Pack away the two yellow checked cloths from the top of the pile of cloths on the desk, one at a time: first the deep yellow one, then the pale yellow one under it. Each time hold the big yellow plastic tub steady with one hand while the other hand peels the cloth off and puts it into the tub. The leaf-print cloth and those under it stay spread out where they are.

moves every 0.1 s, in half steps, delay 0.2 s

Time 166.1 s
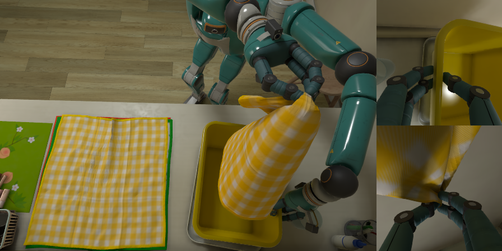C567 R547580297527475407596501527000t500494646i512506648m488503645e497617414 L573690261472593475404475513005t500511645i512485646m488493646e614629346

hold
hold
hold
hold
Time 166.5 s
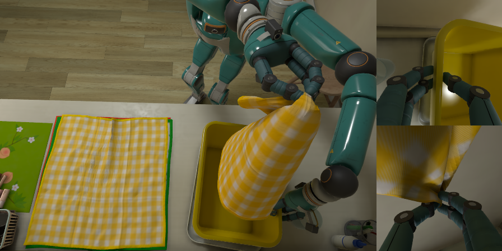C567 R547580297527475407596501527000t500494646i512506648m488503645e497617414 L573690261472593475404475513005t500511645i512485646m488493646e614629346

hold
hold
hold
hold
hold
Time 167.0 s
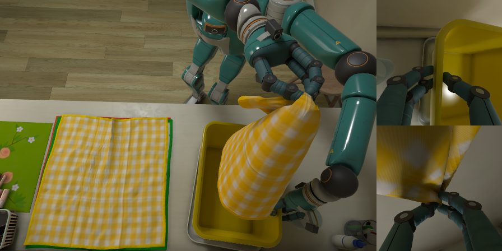C567 R547580297527475407596501527000t500494646i512506648m488503645e497617414 L573690261472593475404475513005t500511645i512485646m488493646e614629346

R500524500506500500500
R502552500512500502500
R500576498518500506500
R502588498520500506500
R502600500522498506500e470508496
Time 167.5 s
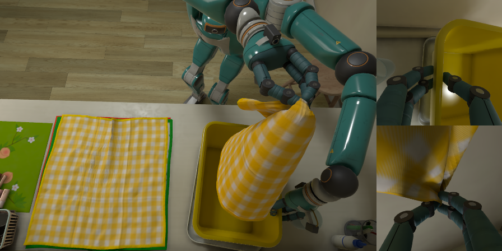C567 R548585297527480406596500527000t500494646i512506648m488503645e494618414 L573690261472593475404475513005t500511645i512485646m488493646e614629346

R502606498524498508500
R500608498526500508500
R502604498526500504500
R502588498524502494500
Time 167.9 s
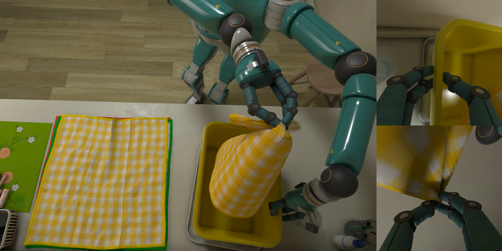C567 R548607297528497404596500528000t500494646i512506648m488503645e488620413 L573690261472593475404475513005t500511645i512485646m488493646e614629346

R502570498520506482500
R500556498520508472500
R498552498520508470500
R498548498518510468500t500530480
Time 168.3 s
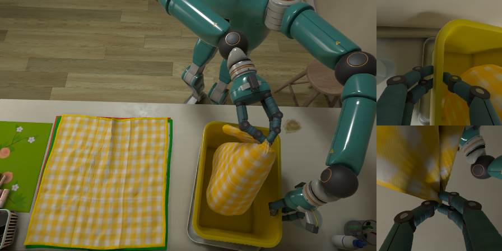C567 R548627296526512404596491525000t500494646i512506648m488503646e487625411 L573690261472593475404475513005t500511645i512485646m488493646e614629346

R500550498518510468500
R498548498518510468500
R498548498518510468500
R498548498518510468500e502526496
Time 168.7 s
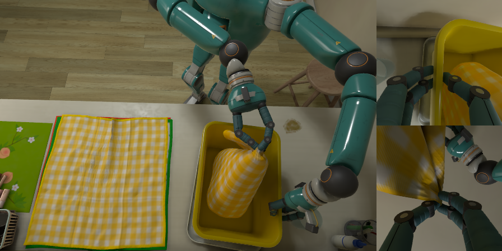C567 R548638296524520405593465516000t500495646i512506648m488503645e487632409 L573690261472593475404475513005t500511645i512485646m488493646e614629346

R498548496518508468500e504522496
R496546496518508470500e502528496
R496546498518510468500e502530496
R496546498518510468500
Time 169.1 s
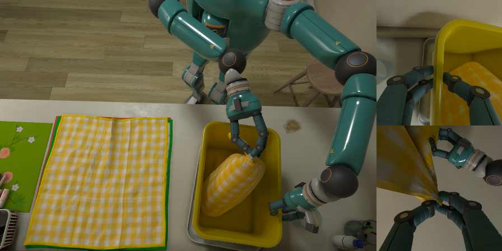C567 R547650295523528407580440502000t500495645i512506648m488502645e487640408 L573690261472593475404475513005t500511645i512485646m488493646e614629346

R498540498518508468500
R498542498518510468500
R498544500518510470500
R496556498520512472500
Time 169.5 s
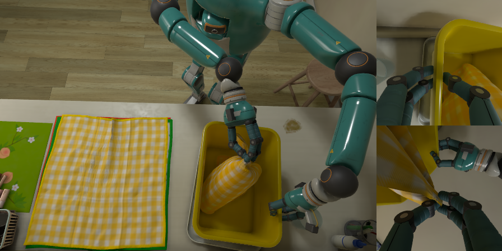C567 R547658295523534409566425489000t500495645i512506648m488502645e487645407 L573690261472593475404475513005t500511645i512485646m488493646e614629346

R492570498522514474500
R496576498522516474500
R496574498520516474500
R494566500520516476500
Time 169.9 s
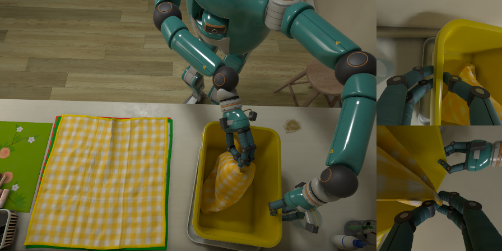C567 R546671294523542412546416472000t500495645i512506648m488502646e489652407 L573690261472593475404475513005t500511645i512485646m488493646e614629346

R492560500520514478500
R494548498516512480500
R496538500512510484500
R498520500508506492500
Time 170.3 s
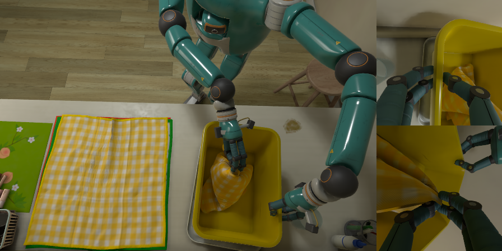C567 R544686294522551417526415455000t500496645i512506648m488502645e493659407 L573690261472593475404475513005t500511645i512485646m488493646e614629346

R500508500
hold
hold
hold
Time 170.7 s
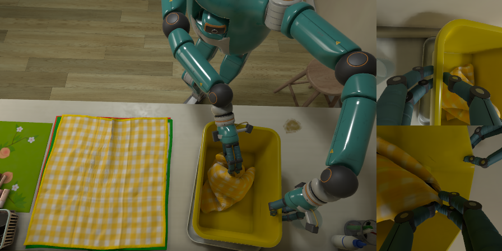C567 R544691294522555419518416448000t500496645i512506648m488502645e496661407 L573690261472593475404475513005t500511645i512485646m488493646e614629346

hold
hold
hold
hold
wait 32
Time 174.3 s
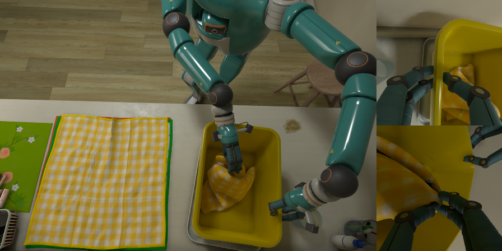C567 R544691294522555419518416448000t500496645i512506648m488502645e496661407 L573690261472593475404475513005t500511645i512485646m488493646e614629346

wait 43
Rt500528482i500473485
Rt500518488i500482489m500488492
Rt500499497i500500496m500504498
Rt500485501i500512499m500515501
Rt500481502i500514499m500518502
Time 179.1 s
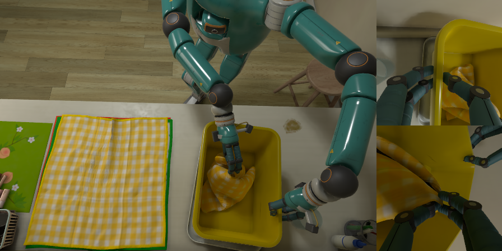C567 R544691294522555419518416448000t500496644i512506648m488503645e496661407 L573690261472593475404475513005t500511645i512485646m488493646e614629346

Rt500482502i500514500m500515502
Rt500492501i500507500m500507501
Rt500499500i500502500m500501500
R500496502t500496500i500505501m500504500
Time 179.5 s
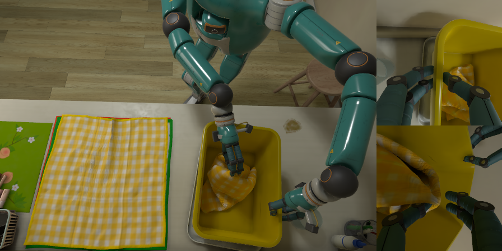C567 R544691294522555419518416448025t500478645i512519646m488520647e496661407 L573690261472593475404475513005t500511645i512485646m488493646e614629346

R498480508500498502500t500490500i500510501m500510500
R496462514500496504500i500510500e470478496
R494446520502494506500t500494500
R492436524502492508500
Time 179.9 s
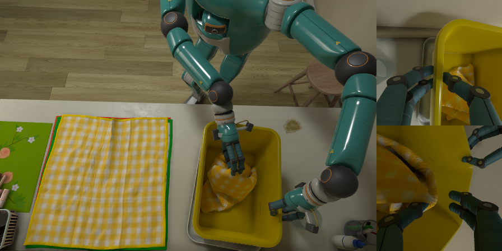C567 R544688295522555419519417448037t500472646i512526647m488526647e494660407 L573690261472593475404475513005t500511645i512485646m488493646e614629346

R490424530504490510500
R482416534504488512500
R464420536504486514500
R446434536504484516500
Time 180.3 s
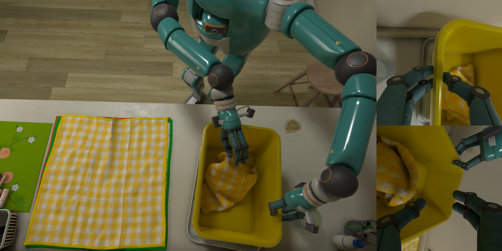C567 R542673301523558422528419448046t500468646i512531646m488531647e486653407 L573690261472593475404475513005t500511645i512485646m488493646e614629346

R432456530506480520500
R424480524508476522500e444476514
R412498522508476524500
R400508520506476524500
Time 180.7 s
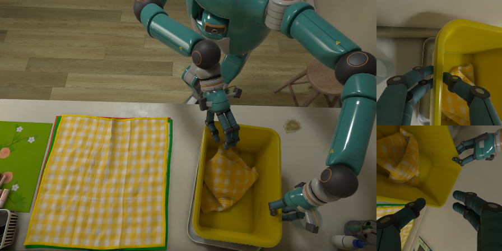C567 R529661308525564427545426450046t500468646i512531646m488531647e474645409 L573690261472593475404475513005t500511645i512485646m488493646e614629346

R394514521508476524500
R396514520508476524500
R398518520506476524500
R398524520506476526500
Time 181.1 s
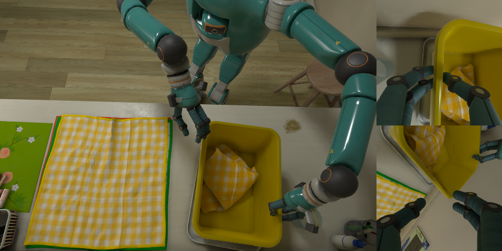C567 R508663313525572436566439457046t500468646i512531646m488531647e461644413 L573690261472593475404475513005t500511645i512485646m488493646e614629346

R400534520508476526500
R402540518508478524500e464506522
R408552518506480520500e462512522
R412558518504482518500
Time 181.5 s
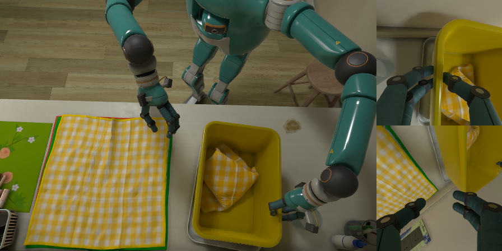C567 R486670318522580444583455468046t500468646i512531646m488531647e451645418 L573690261472593475404475513005t500511645i512485646m488493646e614629346

R418566516504484518500
R422572514506484518500
R426576514506484518500
R428578514504484516500
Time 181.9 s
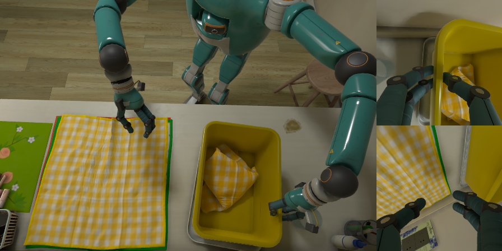C567 R467683321518585450592468478046t500468646i512531646m488531647e444649422 L573690261472593475404475513005t500511645i512485646m488493646e614629346

R426578514504486516500
R426578514504486516500
R428578514504484518500
R432578514504484518500
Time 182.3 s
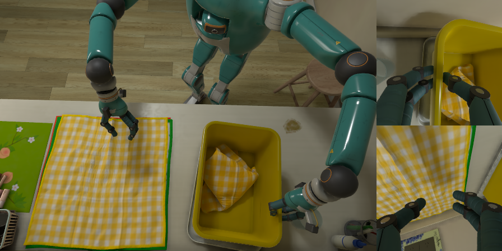C567 R450700325513588455597480488046t500468646i512531646m488531647e440657425 L573690261472593475404475513005t500511645i512485646m488493646e614629346

R440578512504486516500
R450580510504490512500
R464574508502494506500
R476570506
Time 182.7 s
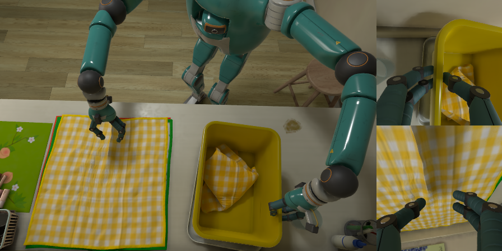C567 R436718328507591459600492499046t500468646i512531646m488531647e440664426 L573690261472593475404475513005t500511645i512485646m488493646e614629346

R484560502
R490548502
R496534502
R498524504
